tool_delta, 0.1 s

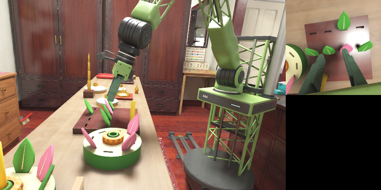R -106 184 622, -32 94 -7, -20 0 98, 41. Base. Camera 1077, 2 25 97, 100 -7 0

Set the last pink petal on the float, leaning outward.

R491529523496499511500 B500500500
